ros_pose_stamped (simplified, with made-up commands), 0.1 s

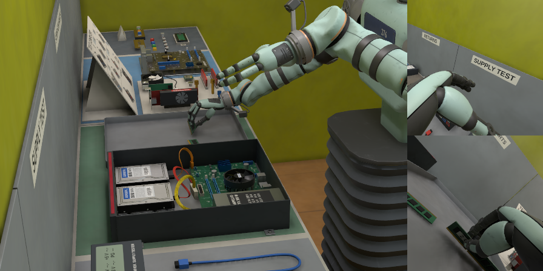R 454 -540 28, 58 0 -82, 82 0 58, 1, tips 13 32 104, 18 46 106, 5 45 105. L 483 294 488, 76 -47 -46, -54 -84 -4, 81, tips 13 10 103, 18 -89 104, 3 -89 105. Base. Camera 705 1477 898, -13 -90 -41, -99 15 -2
right_pose: {position: {x: 0.4540, y: -0.5397, z: 0.0281}, orientation: {x: 0.674, y: 0.674, z: 0.214, w: 0.213}}
right_gripper: {position: 0.0005}
right_thumb: {thumb_x: 0.0135, thumb_y: 0.0323, thumb_z: 0.1041}
right_index: {index_x: 0.0180, index_y: 0.0456, index_z: 0.1055}
right_middle: {middle_x: 0.0052, middle_y: 0.0452, middle_z: 0.1050}
left_pose: {position: {x: 0.4826, y: 0.2941, z: 0.4882}, orientation: {x: 0.816, y: -0.249, z: 0.505, w: 0.131}}
left_gripper: {position: 0.0806}
left_thumb: {thumb_x: 0.0127, thumb_y: 0.0103, thumb_z: 0.1033}
left_index: {index_x: 0.0178, index_y: -0.0890, index_z: 0.1043}
left_middle: {middle_x: 0.0034, middle_y: -0.0895, middle_z: 0.1053}
base: {forward: 0.0000, left: 0.0000, turn_left: 0.000}

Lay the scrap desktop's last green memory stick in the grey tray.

right_pose: {position: {x: 0.4543, y: -0.5397, z: 0.0281}, orientation: {x: 0.674, y: 0.674, z: 0.214, w: 0.213}}
right_gripper: {position: 0.0027}
right_thumb: {thumb_x: 0.0135, thumb_y: 0.0314, thumb_z: 0.1040}
right_index: {index_x: 0.0180, index_y: 0.0474, index_z: 0.1055}
right_middle: {middle_x: 0.0054, middle_y: 0.0478, middle_z: 0.1050}
left_pose: {position: {x: 0.4825, y: 0.2943, z: 0.4882}, orientation: {x: 0.816, y: -0.249, z: 0.505, w: 0.131}}
base: {forward: -0.0001, left: 0.0000, turn_left: 0.000}
